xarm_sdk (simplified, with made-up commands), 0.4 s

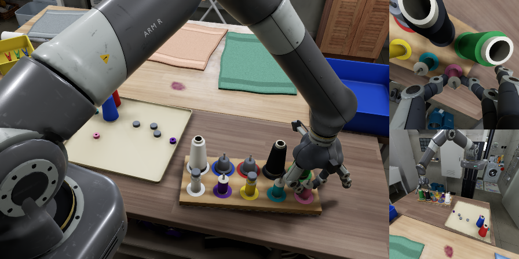R 544 -365 893, 3 -4 -100, 66 -75 5, 23, tips 0 -24 175, 30 99 175, 0 22 178, -30 99 175. Base. Camera -98 -311 1620, 68 28 -68, 39 -92 0
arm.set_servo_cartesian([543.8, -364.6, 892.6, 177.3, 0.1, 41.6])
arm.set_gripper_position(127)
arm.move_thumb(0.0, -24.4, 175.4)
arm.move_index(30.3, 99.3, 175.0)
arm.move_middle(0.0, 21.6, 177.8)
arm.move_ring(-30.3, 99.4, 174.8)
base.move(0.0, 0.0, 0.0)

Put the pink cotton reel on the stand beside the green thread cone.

arm.set_servo_cartesian([543.8, -364.6, 892.9, 177.3, 0.1, 41.7])
arm.set_gripper_position(161)
arm.move_thumb(0.0, -27.0, 175.5)
arm.move_index(30.3, 102.3, 173.0)
arm.move_middle(0.0, 24.5, 178.1)
arm.move_ring(-30.3, 102.4, 172.8)
base.move(0.2, 0.0, 0.0)
